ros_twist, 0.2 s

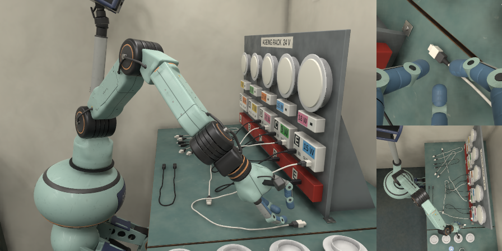R 500 -463 849, 67 2 -74, -74 -3 -67, 26, tips 0 -21 147, 18 11 147, -18 11 147. Base. Camera 247 -1053 1252, 6 96 -29, 100 -7 -4

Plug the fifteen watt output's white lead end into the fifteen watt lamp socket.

twist: {linear: {x: 0.016, y: 0.001, z: -0.008}, angular: {x: 0.00, y: 0.00, z: 0.00}}
gripper: {position: 0.026}
thumb: {thumb_x: 0.000, thumb_y: 0.000, thumb_z: 0.000}
index: {index_x: 0.000, index_y: 0.000, index_z: 0.000}
middle: {middle_x: 0.000, middle_y: 0.000, middle_z: 0.000}
cmd_vel: {linear: {x: 0.000, y: 0.000}, angular: {z: 0.00}}
